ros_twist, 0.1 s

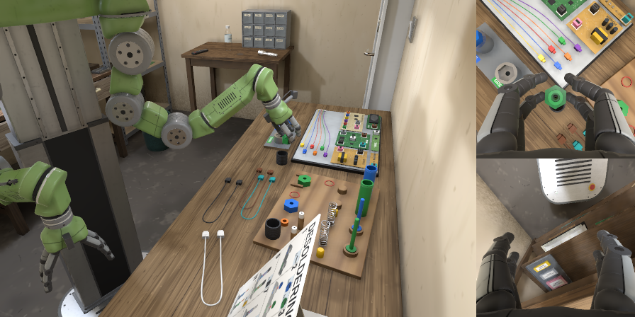R 272 -146 794, 0 0 -100, 9 100 0, 126, tips 18 -74 147, 18 74 147, -18 74 147, -18 -74 147. L 334 608 905, 17 47 -86, 94 -33 1, 25, tips 18 21 147, 18 -21 146, -18 -24 147, -18 24 147. Base. Camera 959 -232 1427, -63 58 -51, 69 72 -3

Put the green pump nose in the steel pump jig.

right_twist: {linear: {x: 0.000, y: 0.000, z: 0.000}, angular: {x: 0.00, y: 0.00, z: 0.00}}
right_gripper: {position: 0.126}
right_thumb: {thumb_x: 0.000, thumb_y: 0.000, thumb_z: 0.000}
right_index: {index_x: 0.000, index_y: 0.000, index_z: 0.000}
right_middle: {middle_x: 0.000, middle_y: 0.000, middle_z: 0.000}
right_ring: {ring_x: 0.000, ring_y: 0.000, ring_z: 0.000}
left_twist: {linear: {x: -0.192, y: 0.132, z: -0.012}, angular: {x: 0.03, y: -0.01, z: 0.47}}
left_gripper: {position: 0.026}
left_thumb: {thumb_x: 0.000, thumb_y: 0.000, thumb_z: 0.000}
left_index: {index_x: 0.000, index_y: 0.000, index_z: 0.000}
left_middle: {middle_x: 0.000, middle_y: 0.000, middle_z: 0.000}
left_ring: {ring_x: 0.000, ring_y: -0.010, ring_z: -0.005}
cmd_vel: {linear: {x: 0.000, y: 0.000}, angular: {z: 0.00}}
